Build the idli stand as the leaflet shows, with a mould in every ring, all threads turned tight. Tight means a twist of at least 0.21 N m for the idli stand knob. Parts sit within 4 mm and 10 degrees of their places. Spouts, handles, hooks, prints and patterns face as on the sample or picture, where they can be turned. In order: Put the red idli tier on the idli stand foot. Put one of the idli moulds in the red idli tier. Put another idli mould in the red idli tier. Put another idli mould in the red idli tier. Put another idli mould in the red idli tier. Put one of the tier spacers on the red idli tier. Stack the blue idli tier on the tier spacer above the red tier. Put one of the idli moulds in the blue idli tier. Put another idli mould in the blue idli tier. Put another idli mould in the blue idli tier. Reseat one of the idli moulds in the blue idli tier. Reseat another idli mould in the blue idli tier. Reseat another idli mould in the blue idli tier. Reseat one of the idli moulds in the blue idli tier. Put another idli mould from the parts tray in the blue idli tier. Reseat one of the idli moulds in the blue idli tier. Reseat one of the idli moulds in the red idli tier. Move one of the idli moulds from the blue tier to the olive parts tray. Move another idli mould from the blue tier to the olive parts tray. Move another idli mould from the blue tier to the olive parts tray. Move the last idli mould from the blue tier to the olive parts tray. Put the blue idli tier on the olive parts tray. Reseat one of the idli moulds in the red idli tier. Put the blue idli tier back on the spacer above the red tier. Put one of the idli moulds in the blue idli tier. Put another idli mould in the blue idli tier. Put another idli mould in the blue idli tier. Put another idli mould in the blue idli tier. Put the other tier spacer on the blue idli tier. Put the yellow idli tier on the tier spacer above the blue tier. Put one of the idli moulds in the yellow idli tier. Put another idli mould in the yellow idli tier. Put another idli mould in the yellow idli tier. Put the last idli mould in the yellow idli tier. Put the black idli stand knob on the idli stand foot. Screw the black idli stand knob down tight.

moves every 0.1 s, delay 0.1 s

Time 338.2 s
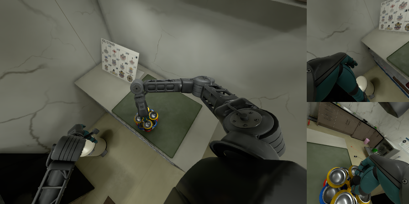C563 R488664310500600500529500404030t516525624i524570625m506569625r490540566e566612332 L413641276500600500577500437096t515512623i521394624m504394625r487393622e414610171

Rt499498500i500497500m500495500
Ri500497500m500501500
Ri500497500
R500500501i500497500m500502500
Rt500502500i500501500m500498500
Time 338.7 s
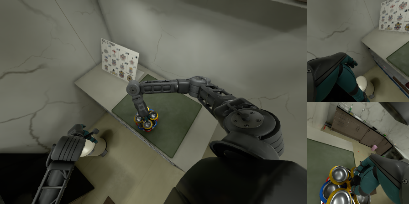C563 R488664310500600500542500409029t515523624i524566625m506568625r490540566e561612332 L413641276500600500577500437096t515512623i521394624m504394625r487393622e414610171

R500500500500501500500t501507499i499498500m500496499r500500499
R500500500500510500500i499498499m500496499r500500497
R501500500500523500500t500508498i499496499m500496498
R501500500500539500500t500509498m500495498r500500497
R500501500500550500500i500496499r500500497e545493500
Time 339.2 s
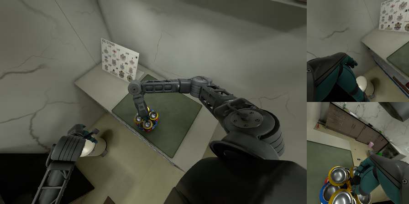C563 R488664310500600500528500404026t515525624i523566625m507566625r490540563e565612332 L413641276500600500577500437096t515512623i521394624m504394625r487393622e414610171

R500500500500545501500t502511498i500495499m499494499
R500500500500532501500t503512497m499494498r500500497
R500501500500523500500t503514497i499494499m499493498r500501497
R500501500500520500500i499494498
